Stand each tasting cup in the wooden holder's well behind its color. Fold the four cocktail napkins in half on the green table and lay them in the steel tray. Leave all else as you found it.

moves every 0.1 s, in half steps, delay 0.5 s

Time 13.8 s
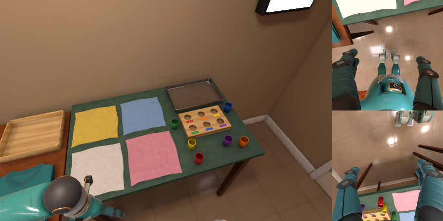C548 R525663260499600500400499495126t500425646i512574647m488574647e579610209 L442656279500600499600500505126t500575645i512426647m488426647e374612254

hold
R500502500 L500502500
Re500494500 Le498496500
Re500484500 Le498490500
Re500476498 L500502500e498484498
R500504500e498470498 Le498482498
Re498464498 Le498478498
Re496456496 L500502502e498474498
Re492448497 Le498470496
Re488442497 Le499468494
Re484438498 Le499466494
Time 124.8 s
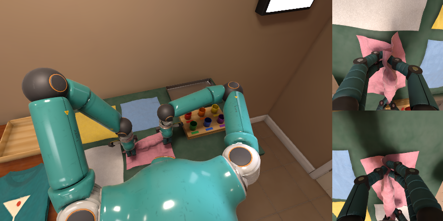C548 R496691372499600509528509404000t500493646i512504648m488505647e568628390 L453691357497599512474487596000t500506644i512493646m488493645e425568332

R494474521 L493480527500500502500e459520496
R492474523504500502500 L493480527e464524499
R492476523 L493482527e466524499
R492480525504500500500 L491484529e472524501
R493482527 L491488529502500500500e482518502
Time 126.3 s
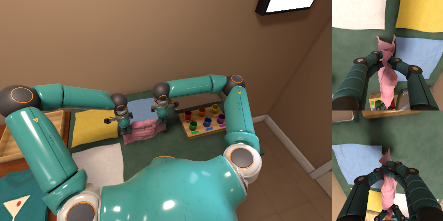C548 R490674392497599517528517406000t500493646i512504648m488505647e567618389 L447678379495599514475486596000t500506644i512493646m488493645e402580331

hold
hold
hold
hold
hold
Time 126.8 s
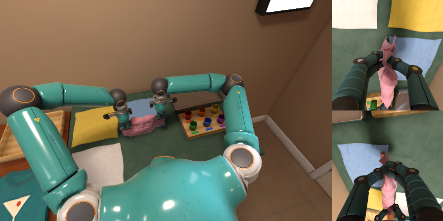C548 R488672397497598518528518406000t500493646i512504648m488505647e566618389 L446677384495599515475484595000t500506644i512493646m488493645e402581332

hold
hold
hold
hold
R503504492 L501502492
R506508483 L504504483
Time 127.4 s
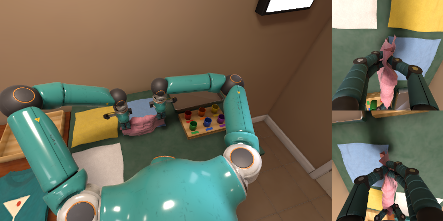C548 R488672397496598518528518406000t500493646i512504648m488505647e566618389 L446677384495599515475484595000t500506644i512493646m488493645e402581332

R508510477 L506506479500498498500
R510510475 L506508475
R510512475 L506510475
R510514475 L508510475
R510516475498500498500 L508510475
R510516475 L506512475e506492497
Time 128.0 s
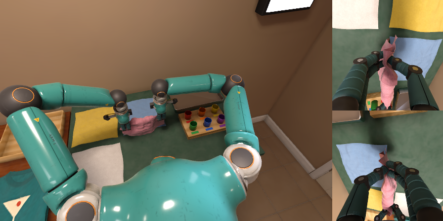C548 R489673395496598518528518406000t500493646i512504648m488505647e566618389 L446677382495599515475484595000t500506644i512493646m488493645e402580332

R508516475 L506514477
R508516475 L508514477
R508516475 L508514477498500498500
R508518477498500500500e502502500 L506514477
R508518477 L504516480
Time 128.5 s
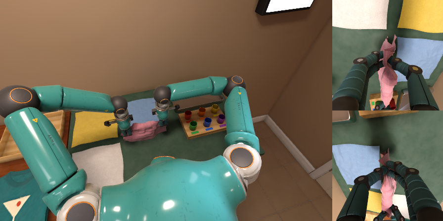C548 R491677388497598518528518406000t500493646i512504648m488505647e568619389 L448680376495599515474484595000t500506644i512493646m488493645e401579331

R508518477 L506516477
R508520477 L508516477
R508520477498500498500 L508516477498500500500
R506518477 L506516479
R506520479 L506516479
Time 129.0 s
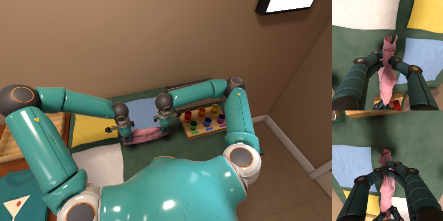C548 R493681381497598517528517406000t500493646i512504648m488505647e568621389 L450684370496599514474485595000t500506644i512493646m488493645e402579331

R508522479498500500500 L506518481
R508522479496500500500 L506518481498500498500e511502509
R506520479 L504518482496500498500
R506520479498500498500 L504518482
R508524479 L506522479
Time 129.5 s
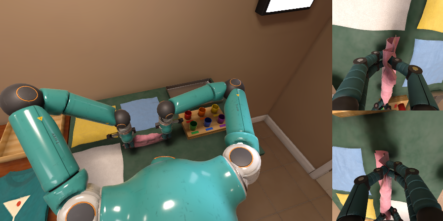C548 R495687375498599516528516405000t500493646i512504648m488505647e568624390 L451688363496599514474486595000t500506644i512493646m488493645e404580333

R506522481498500498500 L506520481498500498500
R506522481 L506520483496500498500
R506522479496500500500 L504520482
R506522479 L504520482
R506520481498500498500 L504518483498500498500
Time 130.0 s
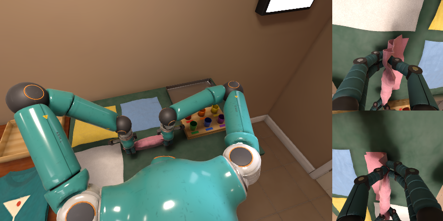C548 R497692369498599514528514405000t500493646i512504648m488505647e568627390 L453693358496599512474488596000t500506644i512493646m488493645e406581335

R507518485498500498500 L505516487
R505512489 L503512490498500500500
R503506494 L501506494
hold
hold
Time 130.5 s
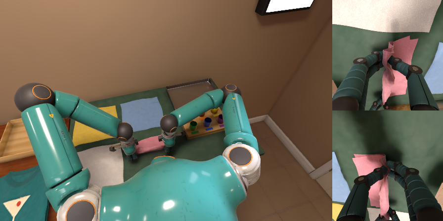C548 R498698364498599512528512405000t500493646i512504648m488505647e567632390 L454698353497599510474490596000t500506644i512493646m488493645e407584339

hold
R498494504 L498494504
R497486510 L497486510
R494478517 L496478517502500500500e503482486
R494474519502500502500 L496474518
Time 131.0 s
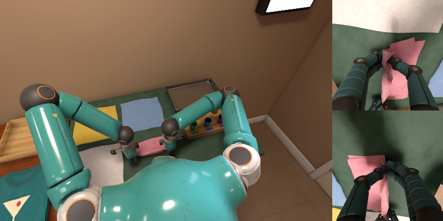C548 R499701361499599511528511405000t500493646i512504648m488505647e566634390 L455701351497600509474491596000t500506644i512493646m488493645e408586340

R494472519 L494472519502500500500
R492468521 L494470521
R492470521502500500500 L494472521502500502500
R494472521 L494472521
R494472521502500502500 L494472521502502502500
R492472521 L494472521
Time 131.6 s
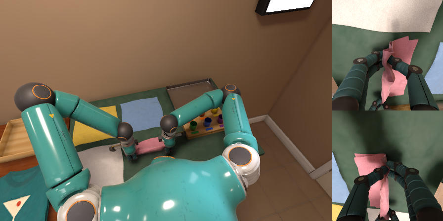C548 R498697364498599512528512405000t500493646i512504648m488505647e567631390 L454697354498600509474490596000t500506644i512493646m488493645e407583338

R492472521502500500500 L494474521502500500500
R492470523502500500500 L494472523502500500500
R492470523504500502500 L494470525504500502500
R492468525504500502500 L495468527504500502500
R493466527504500502500 L493468527504500502500e499486486
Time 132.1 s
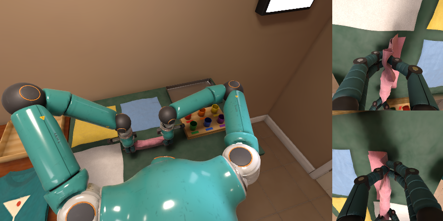C548 R497689370498599513528513405000t500493646i512504648m488505647e568626390 L452689360497599511474489596000t500506644i512493646m488493645e404579333

R493466529504500502500 L491468529504500502500
R491466529504500502500 L493468529506500501500
R491468529504500502500 L493470529506500501500
R491466529506500501500 L493468529504500502500
R493466529 L493470531504500502500
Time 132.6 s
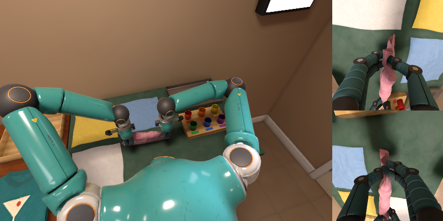C548 R495681376497599516528516405000t500493646i512504648m488505647e568621389 L451681366496599514475486596000t500506644i512493646m488493645e402577329

R493468529504500502500 L493472533504500502500
R491470531506500501500 L493474535506500501500
R491472535506500501500 L494476537506500501500
R492474537506500501500 L494480539506500501500
R492476543506500501500 L494484547508500503500
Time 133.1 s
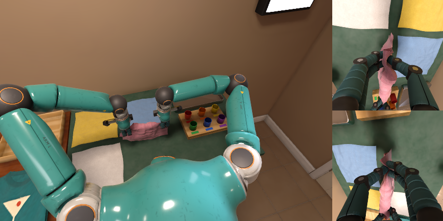C548 R493671384496598520528520406000t500493646i512504648m488505647e569616389 L449673374495598518475481595000t500506644i512493646m488493645e401575326

R490480547508500503500e500486498 L493486553510500503500
R491484553510500503500 L493490557510500503500e517500514
R492488559512500503500 L494494559510500503500
R492490561513500505500 L496494559512500503500
R492498561511500505500 L496500559512500503500
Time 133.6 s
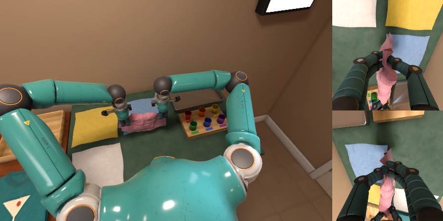C548 R490663394495597524527525407000t500493646i512504648m488505647e568612388 L447665385494597523475476594000t500506643i512493646m488493645e402575327

R492498563513500505500 L494500561512500503500
R492496561512500503500 L494498559512500503500
R494496561512502503500 L494498559512502503500
R492496561513502505500 L496498559512502503500
R492498561513500505500 L496500559510500503500
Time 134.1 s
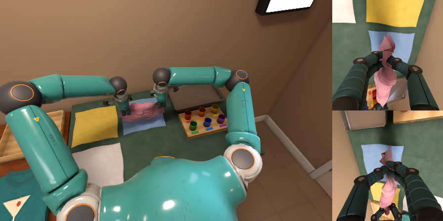C548 R488659408492594533527533410000t500493646i512504648m488505647e568611388 L446663399492594532476467591000t500506644i512493646m488493645e406576331

R492496563513500505500 L496498561510500503500
R494496563512500503500 L494500561513500505500e524514524
R494498563512500503500 L494498559513500505500e522514522
R492496561513500505500 L494498559512500503500e520518522
R492498561513500505500 L494500559512500503500
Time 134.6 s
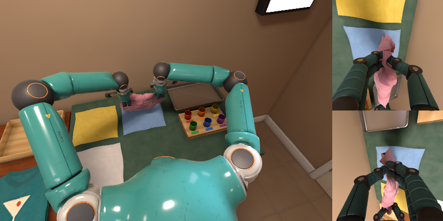C548 R487658427489590543525545414000t500493646i512504648m488505647e567613388 L444663417489590543478456587000t500506643i512493646m488493645e410581338

R494500559512500503500 L493504555510500503500
R493492557512500503500 L497492553510502503500
R494496545508500503500 L498498542508502501500
R496500537506500503500 L497500532508500501500
R497498526506500503500e492496501 L498500524
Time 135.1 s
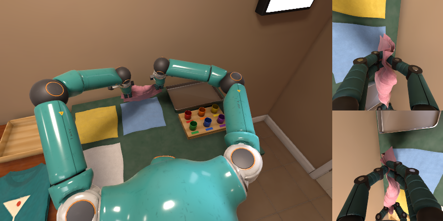C548 R485657442487584552523553419000t500493646i512504648m488505647e564614389 L443662432487585551479447582000t500506644i512493646m488493645e415584343

R498498516 L498500516504500502500
R499498508
hold
L500500500
hold
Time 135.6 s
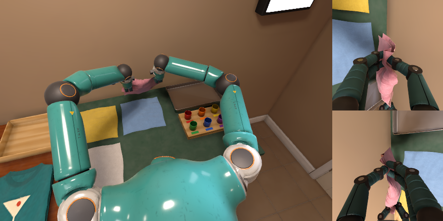C548 R484657456485580559522561424000t500493646i512504648m488505647e561617390 L442662445486580558480441578000t500506644i512493646m488493645e419591348

hold
hold
hold
B500497500
B500492500
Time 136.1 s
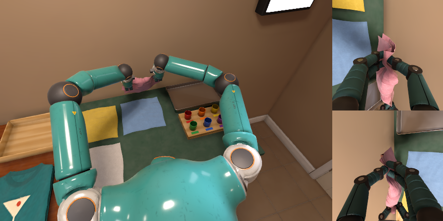C548 R483657458484578560522562425000t500493646i512504648m488505647e560616390 L442662447485579559481439577000t500506644i512493646m488493645e420592349

B500486500
B500481500
B500476500
B500472500
B500468501
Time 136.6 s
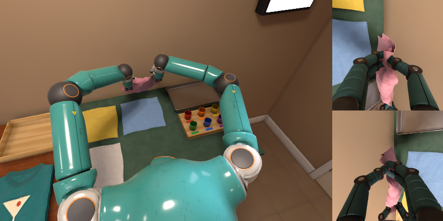C548 R484657458485578560522562425000t500493646i512504648m488505647e560616390 L442662447485579559481439577000t500506644i512493646m488493645e420592349

B500466501
B500464500
B500464500
B500464500
B500465500
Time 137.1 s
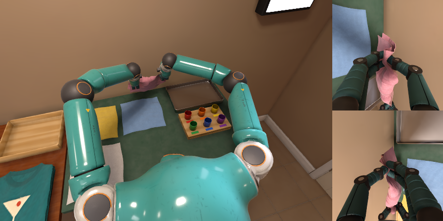C548 R494657461485578560522562425000t500493646i512504648m488505647e571616392 L452662450485579559481439577000t500506643i512493646m488493645e431592352

B500467500
B500471501
B500474501
B500479500
B500484500
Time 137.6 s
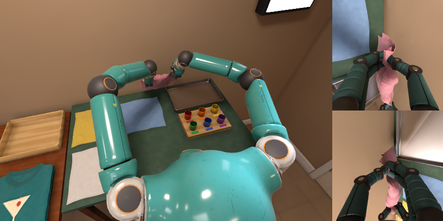C548 R513657466484578560522562425000t500493646i512504648m488505647e589616397 L471662455485579559481439577000t500506644i512493646m488493645e449592357

B500489500
hold
B500499500
B500499500
B500498500
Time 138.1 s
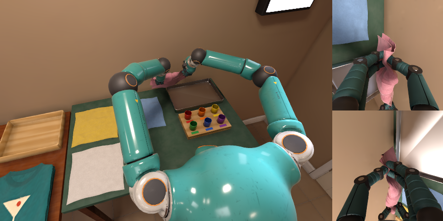C548 R527657470484578560522562425000t500493646i512504648m488505647e604616401 L486662458485579559481439577000t500506643i512493646m488493645e464592360

B500497500
B500496500
B500495500
B500494500
B500493500
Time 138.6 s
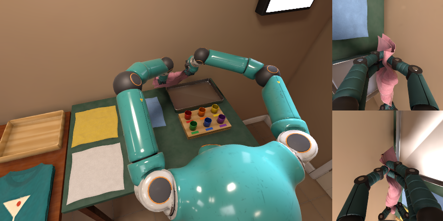C548 R530657470484578560522562425000t500493646i512504648m488505647e607616402 L488662459485579559480439577000t500506643i512493646m488493645e467592361

B500493500
B500492500
B500491500
B500491500
B500491500
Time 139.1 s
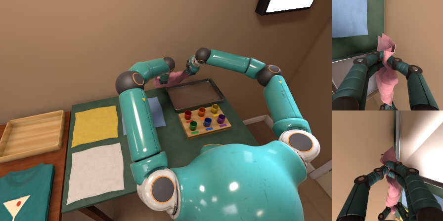C548 R532657471484578560522562425000t500493646i512504648m488505647e609616403 L490662460485579559481439577000t500506643i512493646m488493645e469592362

B500490500
B500489500
B500489500
B500490500
B500490500
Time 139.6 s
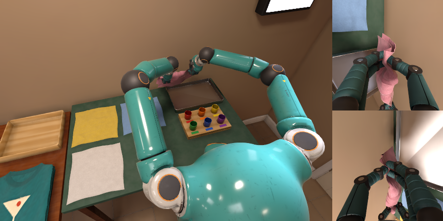C548 R536657472484578560522562425000t500493646i512504648m488505647e613616404 L495662461485579559481439577000t500506643i512493646m488493645e473592363

B500489500
B500489500
B500489500
B500489500
B500490500
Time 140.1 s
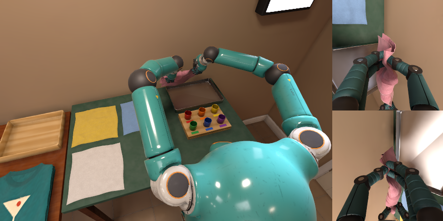C548 R542657474484578560522562425000t500493646i512504648m488505647e618616405 L500662462485579559481439577000t500506644i512493646m488493645e479592364

B499491500
B499491500
B500491501
B501492500
B500492500
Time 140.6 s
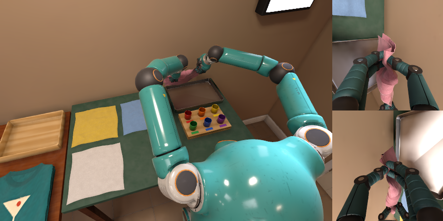C548 R547657475484578560522562425000t500493646i512504648m488505647e624616407 L506662464485579559481439577000t500506644i512493646m488493645e484592366

B500493500
B500494500
B500495500
B500496500
R500500500 B500497500
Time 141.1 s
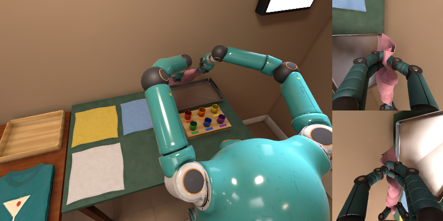C548 R552657476484578560522562425000t500493646i512504648m488505647e629616408 L510662465485579559481439577000t500506644i512493646m488493645e489592367

B500498500
hold
hold
hold
hold
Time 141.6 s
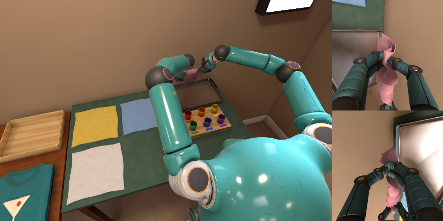C548 R555657477484578560522562425000t500493646i512504648m488505647e632616409 L513662466485579559481439577000t500506643i512493646m488493645e492592368

hold
hold
hold
hold
hold
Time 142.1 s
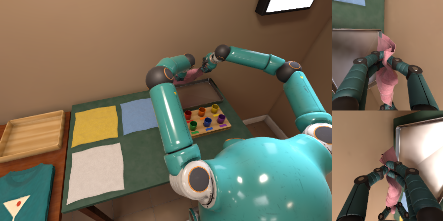C548 R555657477484578560522562425000t500493646i512504648m488505647e632616409 L514662466485579559480439577000t500506644i512493646m488493645e492592368

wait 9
R502508504498500498500 L502508504498500498500
R507518509494500499500 L505516506494500499500
R511532515490500497500 L505526512490498499500
R514538519488500497500 L508532515488498497500
R516542523487500495500 L510540517485498495500
R516544523485500495500 L510540517485498495500
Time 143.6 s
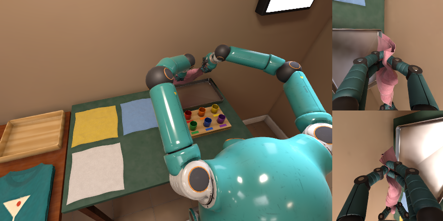C548 R556657477485579560522562424000t500493646i512504648m488505647e632616409 L514663466485580559480440577000t500506644i512493646m488493645e492592368

R516542519485500495500 L509542513487500495500
R515540513488502497500 L509538509488500497500
R512536503492502497500 L506534503490500497500
R510530495492500497500 L506528495492500497500
R507526487492500497500 L505524489492500499500
